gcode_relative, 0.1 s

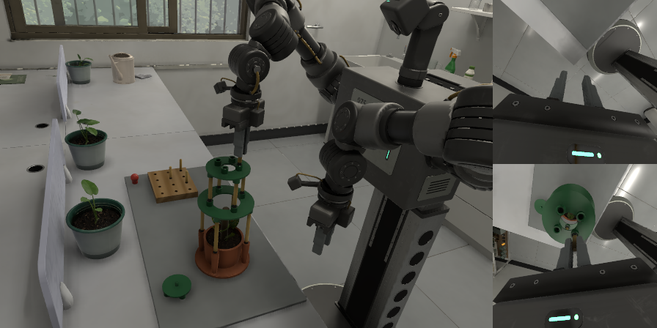R 499 -30 376, 1 0 -100, -82 -58 -1, 9. L 388 200 248, 0 0 -100, -87 -50 0, 30. Base. Camera 814 666 773, -38 -78 -49, -92 39 8

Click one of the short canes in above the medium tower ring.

T1 G91 G1 X-0.1 Y-0.8 Z4.7 A0.0 B0.0 C0.0 S0.0
